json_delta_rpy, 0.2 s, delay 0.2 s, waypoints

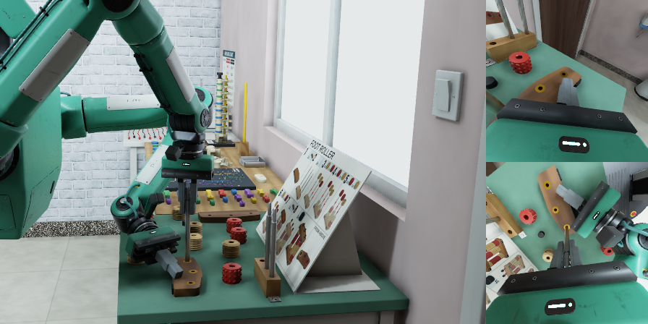R 463 -19 144, 0 0 -100, -99 15 0, 11. L 443 -115 32, 57 -72 -39, -79 -62 -1, 0. Camera 499 -1319 523, 6 98 -20, 100 -6 3

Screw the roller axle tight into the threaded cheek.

{"right": {"position": {"x": 0.0, "y": 0.0, "z": -2.0}, "rotation": {"roll": 0.0, "pitch": 0.5, "yaw": 28.2}, "grip": 0.19}, "left": {"position": {"x": 0.1, "y": 0.4, "z": -6.0}, "rotation": {"roll": 0.9, "pitch": 0.9, "yaw": 0.1}}}
